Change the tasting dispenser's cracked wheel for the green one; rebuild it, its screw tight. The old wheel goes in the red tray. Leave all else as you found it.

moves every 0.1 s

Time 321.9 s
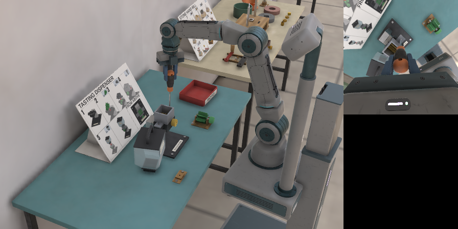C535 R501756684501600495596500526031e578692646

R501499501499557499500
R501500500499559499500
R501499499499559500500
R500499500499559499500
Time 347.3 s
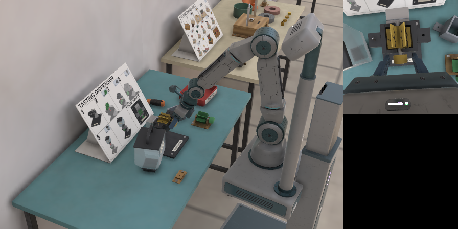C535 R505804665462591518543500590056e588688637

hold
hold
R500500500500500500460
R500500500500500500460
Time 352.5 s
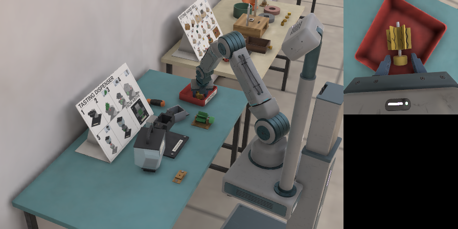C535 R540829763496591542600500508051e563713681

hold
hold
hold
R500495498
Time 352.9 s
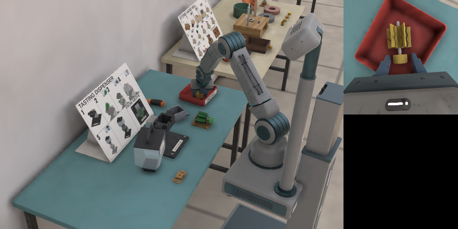C535 R540829763496591542600500508051e563713681

R500489495
R501482492
R501478489
R501475488
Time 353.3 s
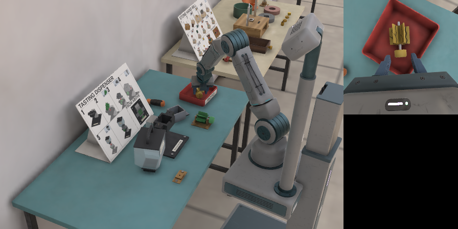C535 R540821759496590542600501508051e565708676

R501475488
R501481491
R500487494
R500494497
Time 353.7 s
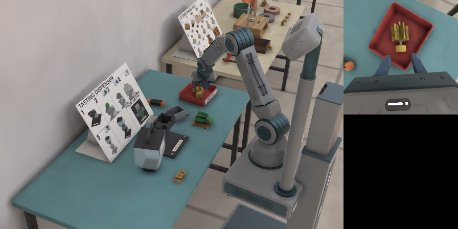C535 R541814756496590542600501508051e569703670

hold
hold
hold
B496500500
B483500500
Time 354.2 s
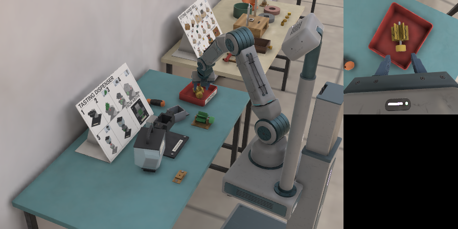C535 R541814755496591542600500508051e569703669

B467500499
B455500496
B453501494
B459501495
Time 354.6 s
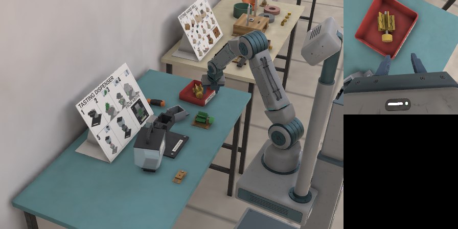C535 R555813746496591542600500508051e583703660

B472501497
B488501499
R499501501
hold
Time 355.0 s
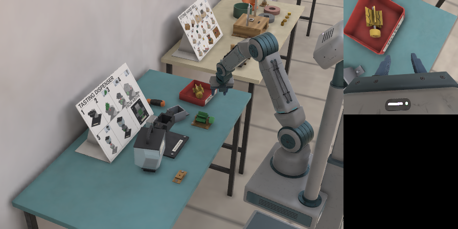C535 R562813743496591542600501507051e590703657

hold
hold
hold
hold
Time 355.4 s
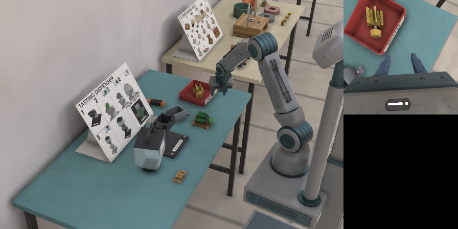C535 R562813743496591542600500508051e590703657

hold
hold
R500500499500499500505 B500500500
R500498493501497499500
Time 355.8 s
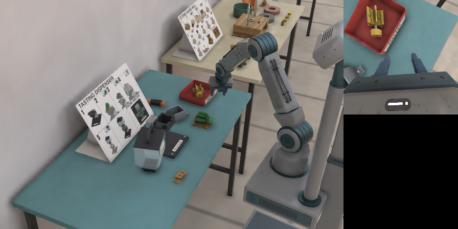C535 R562813743496591542600500508056e590703657

R500496486501493497500
R499494475502488495500
R499492466503483494500
R498491460504479493500
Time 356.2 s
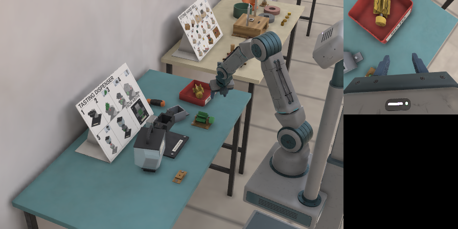C535 R561811733494590544597494525056e593698649

R496491458504477493500
R494493459504476493500
R494494461504476493500
R494496463503475494500
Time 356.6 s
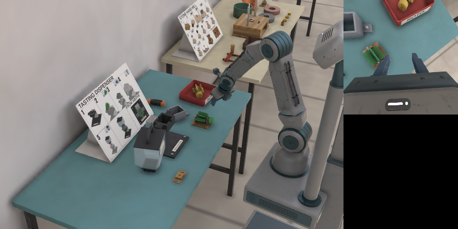C535 R559808715487588547580482557056e599693637

R496499465503475495500
R498501468503476496500
R498505471502478496500
R497513481502483497500
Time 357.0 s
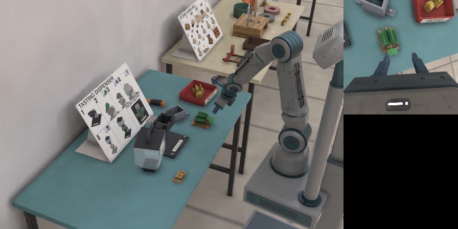C535 R558808701477587543554474580056e607690631

R495520491501488498500
R494521498500493499500
R496516503500497499500
R498508503
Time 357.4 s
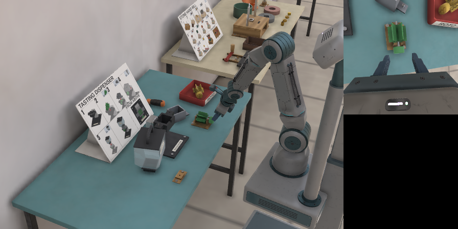C535 R556816699474587541543472586056e598692633

hold
R500500500
hold
hold
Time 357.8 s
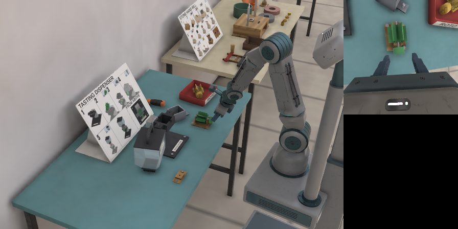C535 R555817700474587541542472586056e597693634

R497506501e486504498
R493513502500499500500
R491520505
R493522510
